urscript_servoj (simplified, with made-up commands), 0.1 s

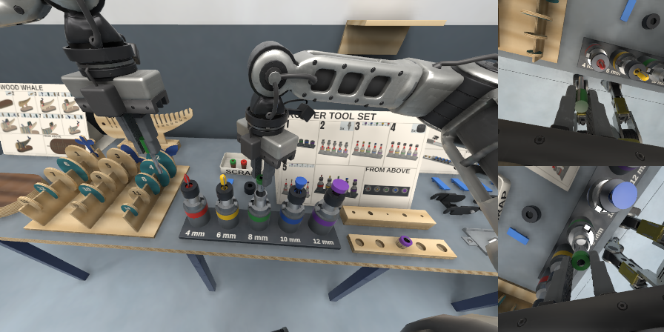R joints 99 35 -85 114 -80 96 -38, 372 -100 201, 0 0 -100, -89 -46 -1, 23. L joints 115 33 -90 100 -68 99 -127, 410 112 287, 0 0 -100, -27 -96 0, 15. Torso joints 431. Base. Camera 122 -18 462, 73 -16 -66, -21 -98 0
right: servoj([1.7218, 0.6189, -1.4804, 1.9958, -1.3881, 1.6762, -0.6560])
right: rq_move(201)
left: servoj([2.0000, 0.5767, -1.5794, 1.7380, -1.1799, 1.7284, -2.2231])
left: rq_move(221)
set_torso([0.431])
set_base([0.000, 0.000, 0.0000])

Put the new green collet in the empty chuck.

right: servoj([1.6965, 0.6245, -1.4972, 2.0041, -1.4192, 1.6558, -0.6588])
right: rq_move(255)
left: servoj([2.0002, 0.5762, -1.5793, 1.7372, -1.1797, 1.7289, -2.2232])
left: rq_move(255)
set_base([0.000, 0.000, -0.0001])
